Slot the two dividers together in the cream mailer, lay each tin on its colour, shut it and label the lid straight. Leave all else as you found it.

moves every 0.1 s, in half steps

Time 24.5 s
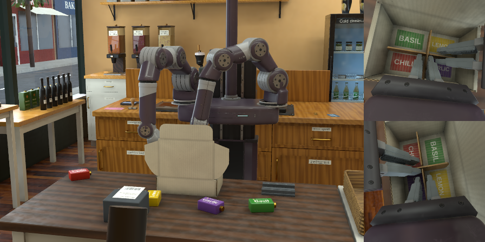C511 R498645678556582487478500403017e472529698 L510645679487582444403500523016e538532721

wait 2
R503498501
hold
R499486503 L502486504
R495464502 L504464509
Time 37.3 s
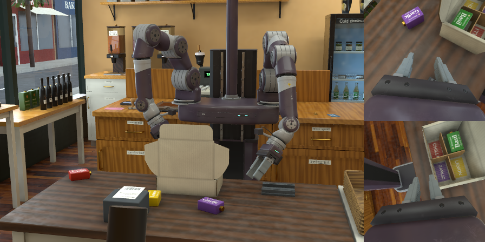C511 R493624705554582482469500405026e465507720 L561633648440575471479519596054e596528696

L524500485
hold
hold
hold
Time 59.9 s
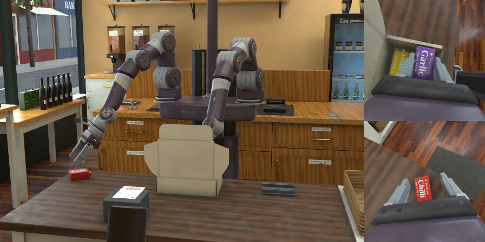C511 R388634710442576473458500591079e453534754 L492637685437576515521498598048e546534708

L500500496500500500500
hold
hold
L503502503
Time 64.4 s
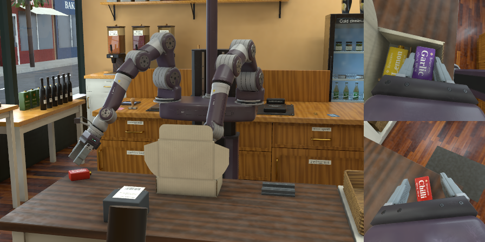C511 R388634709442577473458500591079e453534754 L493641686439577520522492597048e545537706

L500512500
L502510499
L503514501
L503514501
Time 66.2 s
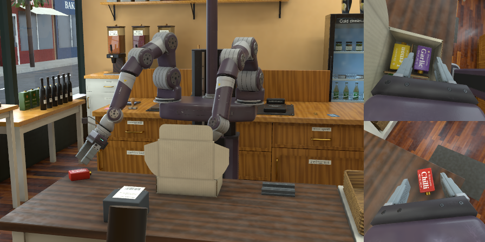C511 R395634710442576472457500590079e455531754 L499633684438577517518493598054e550530707

L586466468502478499500
L604482464500472500503
L612486462500470500500
L612486462501470497500
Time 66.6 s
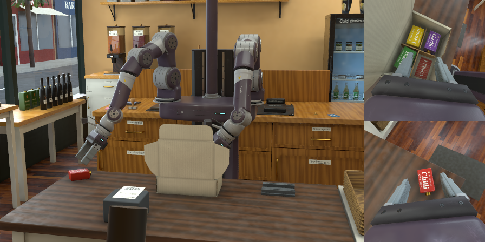C511 R395634710442576472457500590079e455531754 L519628675435576504499493600057e564524708

L602488467501472497500
L584492473499476498500
R501498502 L565494479499482498500
L546494486501486497500
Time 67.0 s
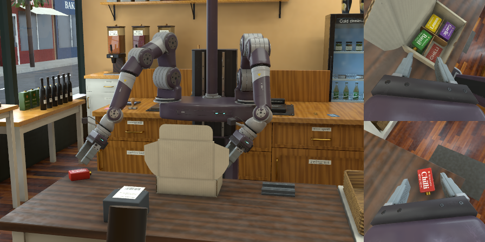C511 R395634710442576472457500590079e455531754 L538626669436577493481493598057e575521708

L524496494
L508498499500498500500
hold
hold
hold
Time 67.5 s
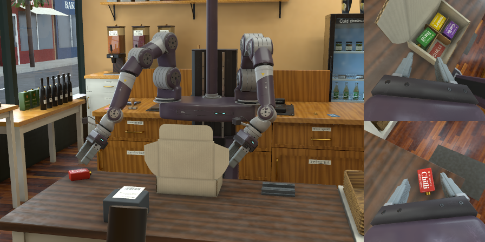C511 R395634710442576472457500590079e455531754 L541625668437577491477493597057e577521708

R493516499500500500495e484510485
R487534495502500499490e473520475
R484540494e474530477 Le499502498
R484536494e477530482 Le498500496
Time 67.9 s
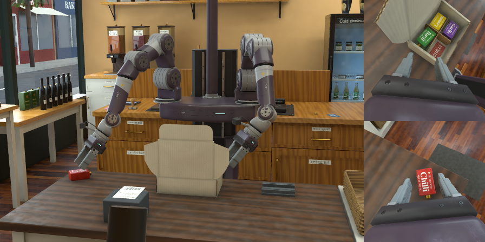C511 R393640708442577473457499590069e451535750 L541625668437577491477493597057e577521708

R487530495e479526483 L502498504e498498496
R492522497e482520484
R497512499e489508490
R500502500498500501497
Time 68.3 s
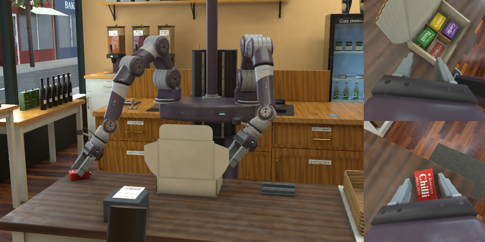C511 R391646707442577473457499590069e447539747 L541625668437577491477493597057e577521708

R501498502
hold
R501498502500500500475
hold
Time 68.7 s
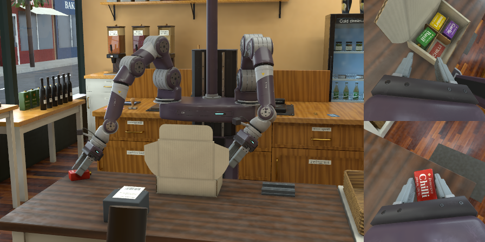C511 R391646708442577473457500590047e447540747 L541625668437577491477493597057e577521708

hold
hold
hold
R500480500500500500504
R502462499500498500500
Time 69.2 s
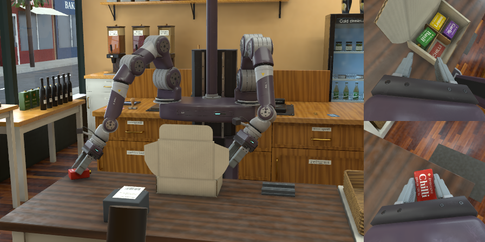C511 R391644707442577473457500590048e447538747 L541625668437577491477493597057e577521708

R506450499502496499500
R517446499506492499500
R543458489517480499500
R570476479528466498500
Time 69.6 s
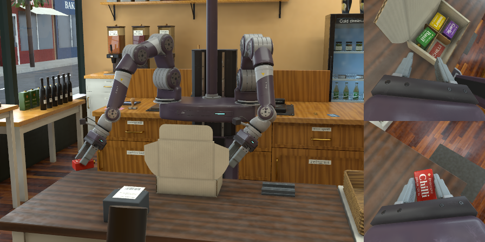C511 R395634706445579473449494586048e450528747 L541625668437577491477493597057e577521708

R585486475532456499500
R592488471532450499500
R597488472529448496500
R599488471525446493500
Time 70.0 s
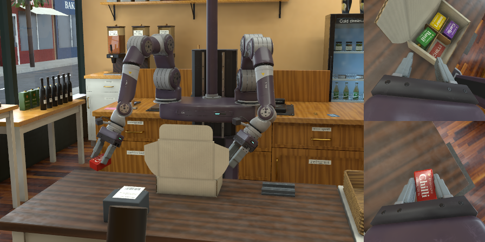C511 R417631699457587474420477555048e456518740 L541625668437577491477493597057e577521708

R600488468519442489500
R605490466512440483500
R606488467505442482500
R606486467502442479500
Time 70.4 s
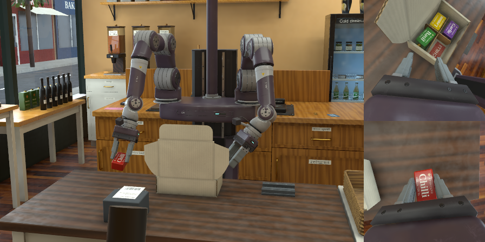C511 R440629691480592467402484513048e463513739 L541625668437577491477493597057e577521708

R608484467499440478500
R607484469495440480500
R608484471492440482500
R608486473489440481500e520522515
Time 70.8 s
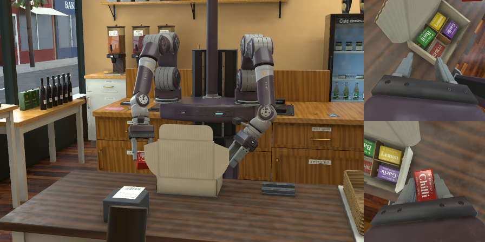C511 R464626684509592461405496469048e471517747 L541625668437577491477493597057e577521708

R608488477486442480500e513516494 Le499500498
R610490481486440480500e509512481
R610492485490440478500e508514470
R606494492493442479500e509518463
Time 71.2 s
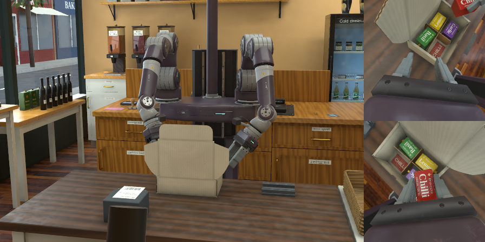C511 R487625680539585465428505431048e473520743 L541625668437577491477493597057e577520708

R604496497494440481500
R600496498496440482500
R590496499497448484500
R577496500496454486500
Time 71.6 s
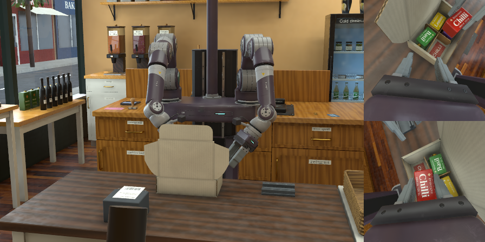C511 R508624679559579484463509408048e477525734 L541625668437577491477493597057e577520708

R558496502496462491500
R540496502498472495500
R521496502498486496500
R506498504
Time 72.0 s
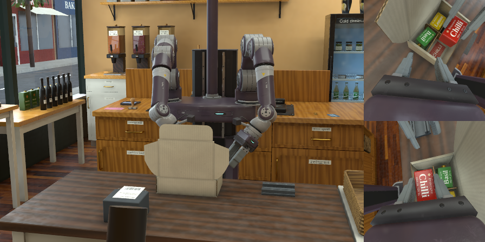C511 R516624678564576493479509403048e480529730 L541625668437577491477493597057e577520708

hold
hold
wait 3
R498498501
hold
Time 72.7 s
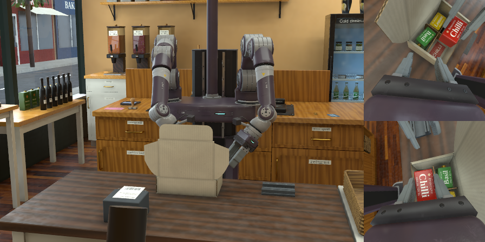C511 R515624678564576493479509403048e480529730 L541625668437577491477493597057e577520708

hold
hold
R521504502
R544512500
R549520502499502498500
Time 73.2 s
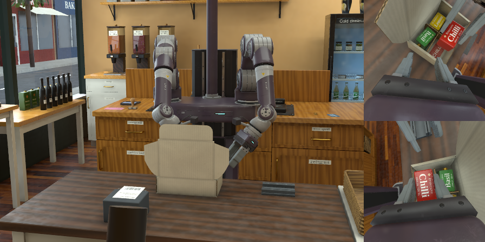C511 R520626678564576494479509403048e483530729 L541625668437577491477493597057e577520708

R538528502
R520538504
R504544505
R499542503
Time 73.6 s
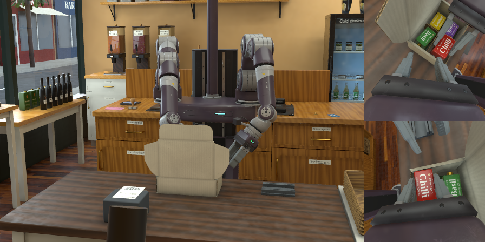C511 R526634679565576493479509403048e485536727 L541625668437577491477493597057e577520708

R499538503
R499532503
R499528503
R499522503
